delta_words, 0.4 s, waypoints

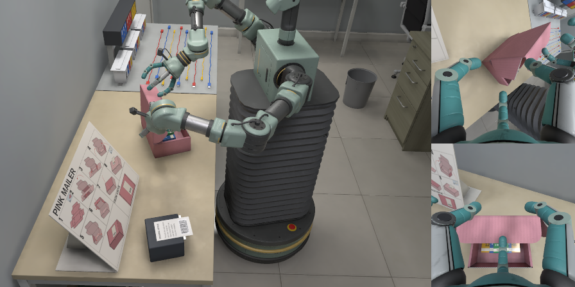R -226 839 1363, -76 58 -29, -4 41 91, 88, tips 0 -51 146, 44 25 147, -48 27 147. L -194 879 1163, -25 68 69, -23 -73 64, 85, tips 0 50 147, 44 -26 147, -44 -25 147. Base. Camera 1105, 2 64 77, 100 -3 0

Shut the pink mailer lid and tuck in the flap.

R up 33 away 59 tipnear 2 ccw 9 tipright 18 close 1t500500500i500500500m502499500 L left 2 down 3 away 9 tipleft 1 open 1t500500500i500500500m500500500 B500500500
